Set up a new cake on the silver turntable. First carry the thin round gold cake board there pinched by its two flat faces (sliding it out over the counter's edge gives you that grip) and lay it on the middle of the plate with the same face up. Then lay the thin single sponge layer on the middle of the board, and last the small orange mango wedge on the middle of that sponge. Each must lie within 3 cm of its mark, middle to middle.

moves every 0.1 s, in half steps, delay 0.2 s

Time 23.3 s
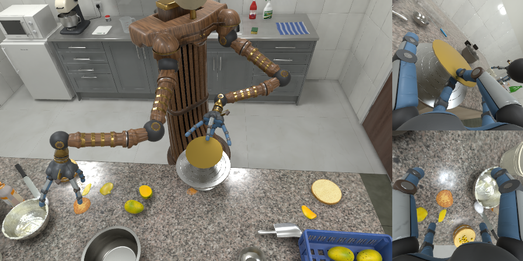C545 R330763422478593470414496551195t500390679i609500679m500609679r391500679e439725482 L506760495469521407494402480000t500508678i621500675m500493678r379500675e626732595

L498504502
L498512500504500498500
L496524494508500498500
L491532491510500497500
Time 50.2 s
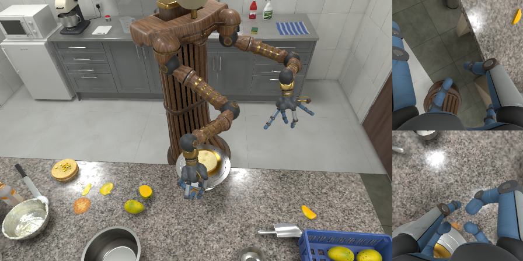C545 R494776417511590459411528537015t500500678i534500632m500534632r466500632e540738531 L627765526517594470520466408046t500533679i646500658m500467679r354500658e651729640

R602504498498498492500
R602504498496496492500
R602504500496496492500
R602506500498496492500
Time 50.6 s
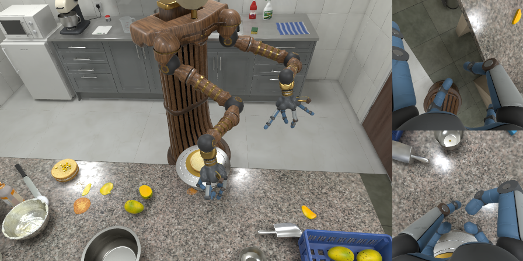C545 R515777416516589458412533535015t500500678i534500632m500534632r466500632e545737539 L627765526517594470520466408046t500533679i646500658m500467679r354500658e651729640

R600508498498496492500e515486519
R600510498498496492500
R600512498498496492500
R600512498496496492500
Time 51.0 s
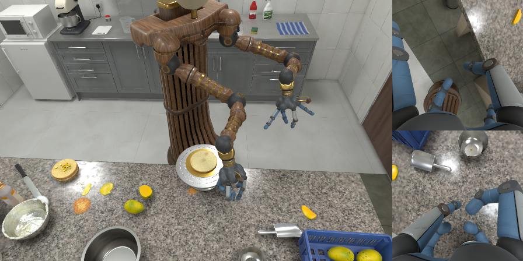C545 R542778415523587457413538531015t500500678i534500632m500534632r466500632e549735546 L627765526517594470520466408046t500533679i646500658m500467679r354500658e651729640

R600512498496498492500
R598516498497498490500
R598520498497496490500
R598522498498496492500
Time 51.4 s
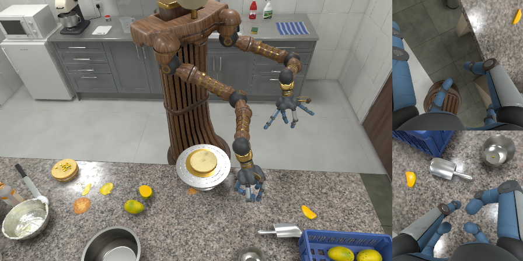C545 R565781414528585456415543529015t500500678i534500632m500534632r466500632e551734549 L627765526517594470520466408046t500533679i646500658m500467679r354500658e651729640

R598522498498496492500
R596522496496496492500
R596524496496496492500
R596524498498496492500e490488471
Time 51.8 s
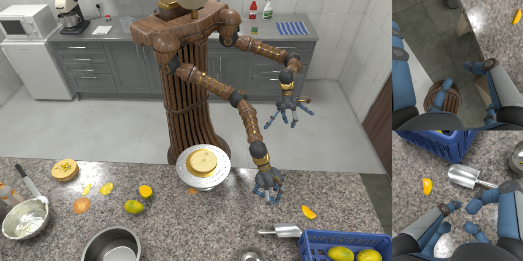C545 R588787414534583456416548526015t500500678i534500632m500534632r466500632e551733549 L627765526517594469520466408046t500533679i646500658m500467679r354500658e651729640

R596522496498496492500
R594522496498496492500
R586522497498498492500
R570516498498498492500
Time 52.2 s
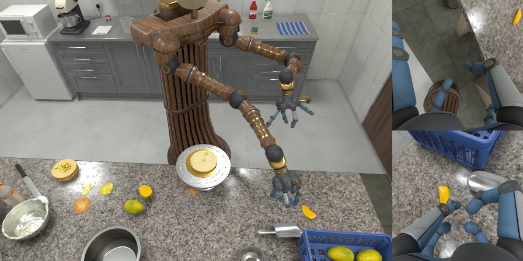C545 R612792413539580455418553523015t500500678i534500632m500534632r466500632e550731544 L627765526517594469520466408046t500533679i646500658m500467679r354500658e651729640

R548510499498498494500
R526504500498498496500
R506500500498498496500
hold
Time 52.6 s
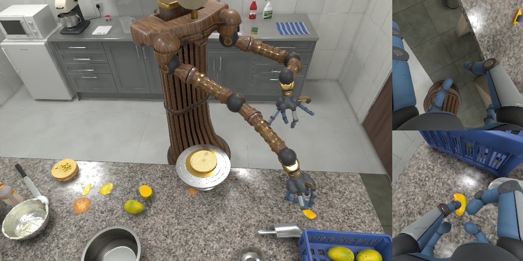C545 R629796412543579455420556521015t500500678i534500632m500534632r466500632e546729535 L627765526517594469520466408046t500533679i646500658m500467679r354500658e651729640

hold
hold
hold
hold
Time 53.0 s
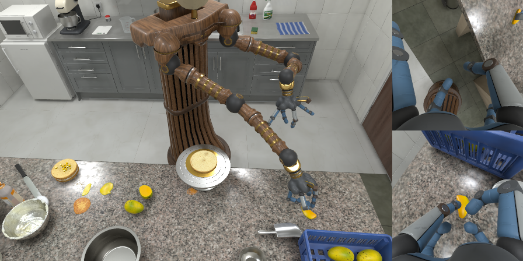C545 R630797412544577455421557520015t500500678i534500632m500534632r466500632e545729534 L627765526517594469520466408046t500533679i646500658m500467679r354500658e651729640

R492498500 L494498498
R490498499 L494498496
hold
L496498500
hold
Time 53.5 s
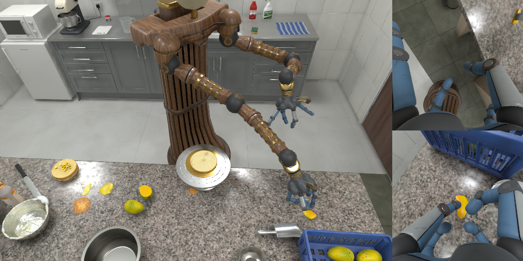C545 R630797412544577455421557520015t500500678i534500632m500534632r466500632e545729534 L626765526517594470520466408046t500533679i646500658m500467679r354500658e651729640

hold
R496504502
R496518502
R494534500
R494548498
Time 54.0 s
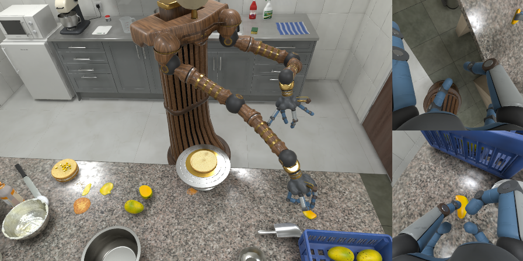C545 R630798412544577455421557520015t500500678i534500632m500534632r466500632e545729533 L626765526517594469520466408046t500533679i646500658m500467679r354500658e651729640

R492546500
R488532507
R477512515
R462500526
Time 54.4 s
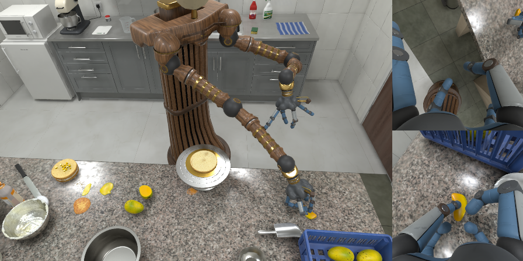C545 R629808411544578455420557520015t500500678i534500632m500534632r466500632e541732529 L626765525517594470520466408046t500533679i646500658m500467679r354500658e651729640

R448500533t500501500e526524563
R442500536t500502500
R438500536
R436500536
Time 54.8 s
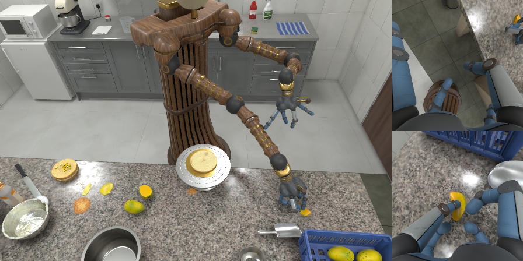C545 R621809417545577455421558520016t500499679i534500632m500534632r466500632e546738541 L626765526517594470520466408046t500533679i646500658m500467679r354500658e651729640

R438500536
R440500536
R440498536t500499500
R440500536
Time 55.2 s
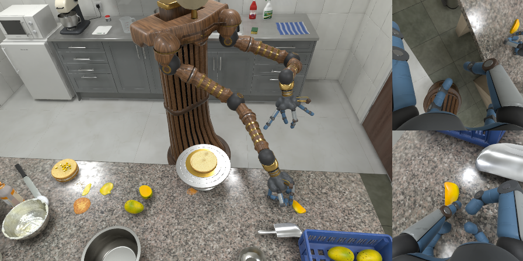C545 R608809424545577455421558520014t500501679i534500632m500534632r466500632e549744556 L626765526517594470520466408046t500533679i646500658m500467679r354500658e651729640

R440498536
R440498536e500516534
R444494531e500510528
R454486527
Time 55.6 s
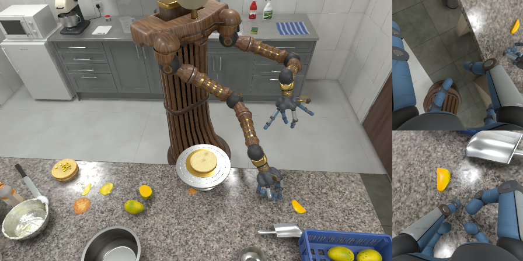C545 R595809432545577454421558520014t500500679i534500632m500534632r466500632e549750567 L626765526517594470520466408046t500533679i646500658m500467679r354500658e651729640

R467466516502494506500
R484444507505484512500
R496428498507478518500
R500424496507474520500
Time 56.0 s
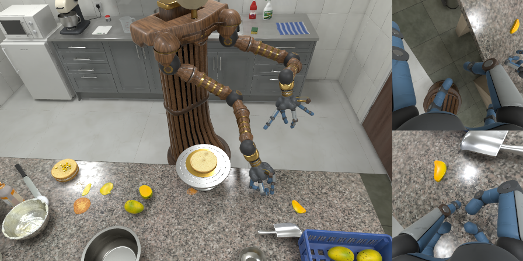C545 R587804437544578457419555517015t500500679i534500632m500534632r466500632e550752573 L626765526517594469520466408046t500533679i646500658m500467679r354500658e651729640

R498436496507478518500
R496454498505484512500
R498472500
R496488500500498502500
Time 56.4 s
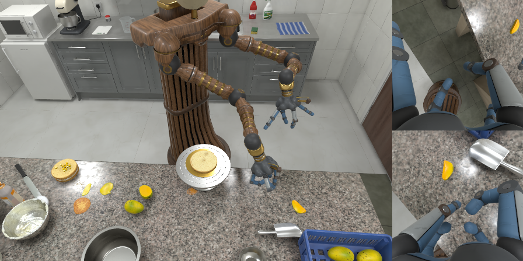C545 R587790437540586467410544505015t500500679i534500632m500534632r466500632e552743564 L626765526517594469520466408046t500533679i646500658m500467679r354500658e651729640

hold
hold
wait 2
R500500500
hold
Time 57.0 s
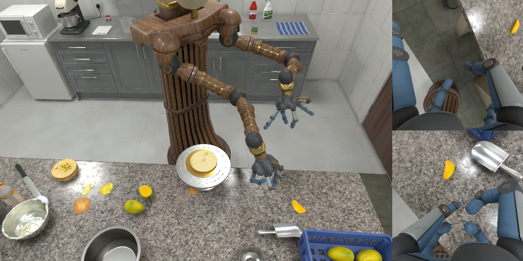C545 R587788437539587469409542503015t500500679i534500632m500534632r466500632e553741563 L626765526517594469520466408046t500533679i646500658m500467679r354500658e651729640

hold
R500498500
R512504493500502498500
R527510484500506496500
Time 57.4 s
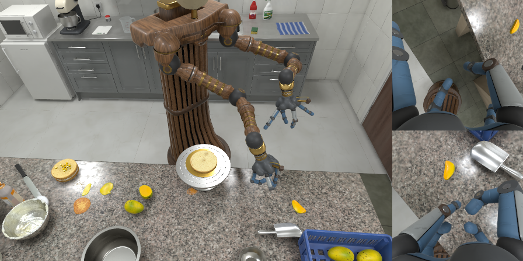C545 R587788437539587469409542503015t500500679i534500632m500534632r466500632e553741563 L626765526517594469520466408046t500533679i646500658m500467679r354500658e651729640

R548520471500512492500
R568526460499516490500
R581530453497518490500
R585532453495520490500
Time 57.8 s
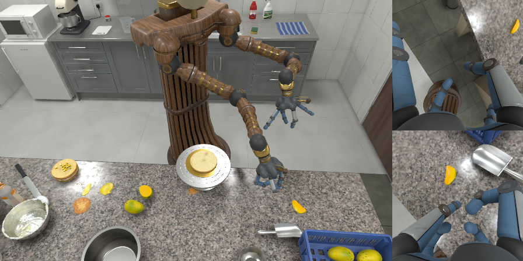C545 R594791433540586467411544508015t500500679i534500632m500534632r466500632e552740560 L626765526517594469520466408046t500533679i646500658m500467679r354500658e651729640

R578538457495518488500
R564542464497516490500
R541546478498510492500
R517546491498504494500
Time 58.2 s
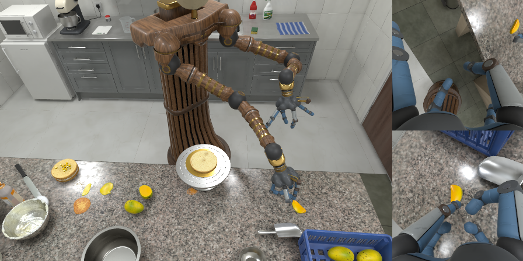C545 R613799422540583460416550520015t500500679i534500632m500534632r466500632e550737550 L626765526517594469520466408046t500533679i646500658m500467679r354500658e651729640

R498534500498502496500e489510489
R485518509
R471506518
R459504522t500502499
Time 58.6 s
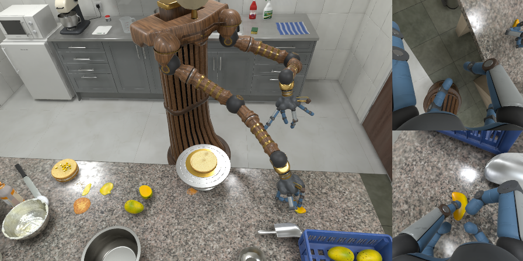C545 R619809419541581458419553524015t500499679i534500632m500534632r466500632e547739544 L626765526517594470520466408046t500533679i646500658m500467679r354500658e651729640

R454504527
R450504527
R450502529t500503499
R450502529t500504498
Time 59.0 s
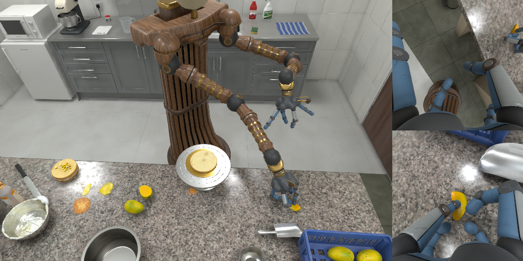C545 R612809424542580457419554523016t500498680i534500632m500534632r466500632e549743553 L626765526517594469520466408046t500533679i646500658m500467679r354500658e651729640

R450504529
R450504529t500504498
R450504529e500514528
R450502527
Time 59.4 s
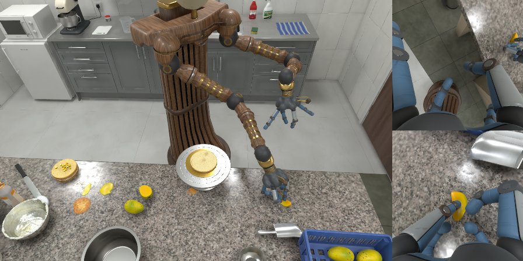C545 R601809430542580457419554523015t500499679i534500632m500534632r466500632e549749563 L626765526517594470520466408046t500533679i646500658m500467679r354500658e651729640

R454498527t500503498
R459490522502498504500t500503498
R475466514502492508500
R488438503505486512500t500499500
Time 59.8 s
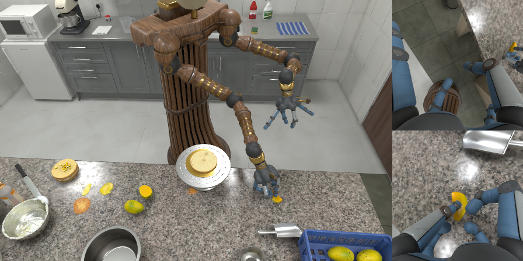C545 R591809436541580457419554523013t500501679i534500632m500534632r466500632e549752570 L626765526517594470520466408046t500533679i646500658m500467679r354500658e651729640

R496422498507480516500t500498501
R498420496507476518500t500497501
R498438498507480514500t500498501
R496460498505486510500
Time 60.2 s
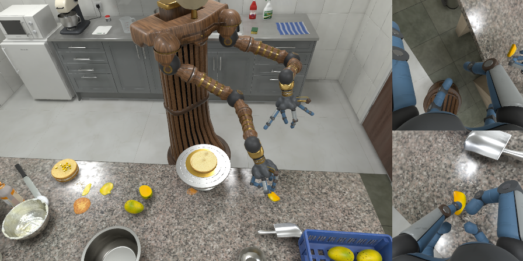C545 R588800438539584462414548518012t500502677i534500632m500534632r466500632e551747568 L626765526517594469520466408046t500533679i646500658m500467679r354500658e651729640

R496480498
R498492500
hold
hold
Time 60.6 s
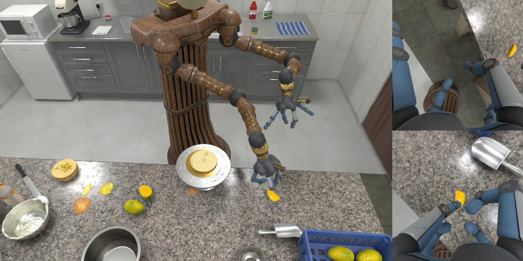C545 R588788438536588470408539507015t500500679i534500632m500534632r466500632e553742562 L626765526517594469520466408046t500533679i646500658m500467679r354500658e651729640

Rt500495503i502500506m500501505r498500506
Rt500468511i520500529m500512526r479500530
Rt500429511i563500543m500540544r439500544
Rt500416501i593500525m500560539r404500523
Rt500425489i587500496m500557520r413500496
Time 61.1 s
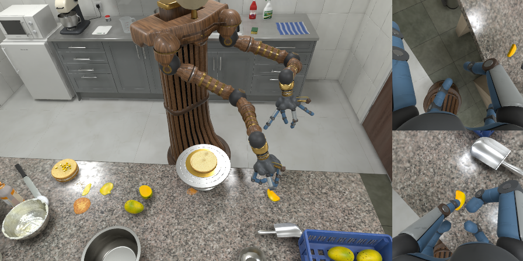C545 R588788438536588470408539507027t500490683i538500643m500536641r462500643e553742562 L626765526517594469520466408046t500533679i646500658m500467679r354500658e651729640

Ri551500482
Ri521500487m500519499r480500487
Rr492500494
Rt500498499i504500497m500505499
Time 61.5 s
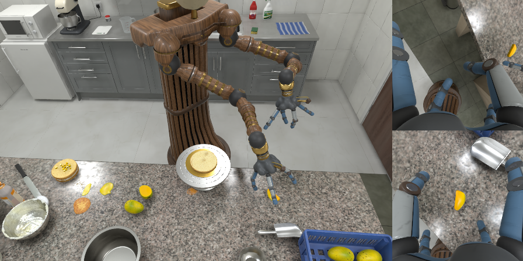C545 R588788438536588470408539507185t500395681i638500664m500601680r362500664e553742562 L626765526517594469520466408046t500533679i646500658m500467679r354500658e651729640

Rt500499500
R496500500502496502500t500511500m500495500
R496502502502492506500t500514500m500489500
R498504502505486510500m500489500
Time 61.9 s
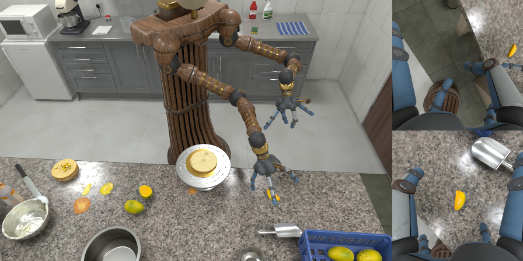C545 R588788438536588470408539507195t500390679i646500658m500610679r354500657e553742562 L626765526517594469520466408046t500533679i646500658m500467679r354500658e651729640

R498508502507480514500t500507499m500489499
R498510502507474518500t500505500m500489500
R496510504507470522500t500505500m500489500
R498510504507470522500t500505500m500488500
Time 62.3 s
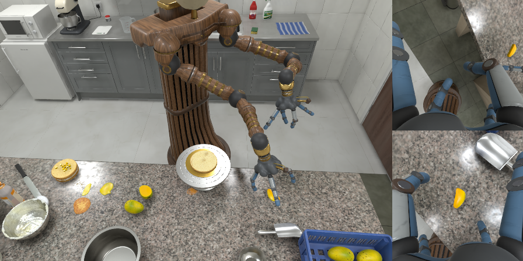C545 R588790438532592477405532499172t500404679i646500657m500597679r354500657e552740557 L626765526517594469520466408046t500533679i646500658m500467679r354500658e651729640

R498512504509470519500t500507500m500489500
R496512504509470519500t500507500m500489500
R496510504507472522500t500508500m500488500
R498512504507472522500t500508500m500488500
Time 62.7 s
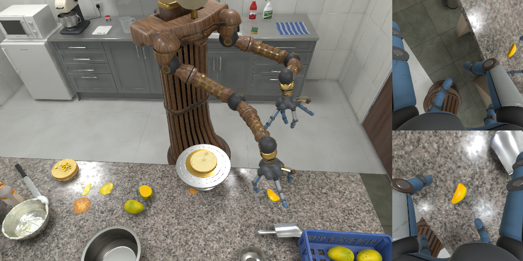C545 R588792439521597487404519480153t500411679i646500657m500584679r354500657e549738549 L626765526517594469520466408046t500533679i646500658m500467679r354500658e651729640

R498512504509472519500t500508500m500488500
R496508504507476516500t500508500m500488500
R496504504505484510500t500508500m500488500
R498502502502492504500t500508500m500488500
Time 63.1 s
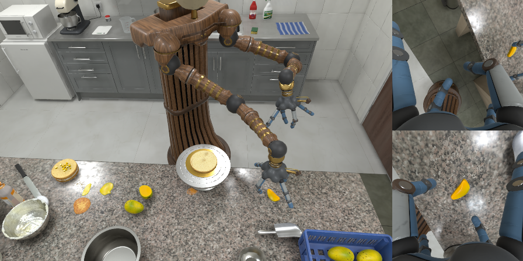C545 R588796440507600497409505459129t500421679i646500657m500570679r354500657e546735540 L626765526517594469520466408046t500533679i646500658m500467679r354500658e651729640

Rt500511500m500488500
R496498500500500500500t500512500m500487499
Rt500512500m500487494
Rt500512500m500488490
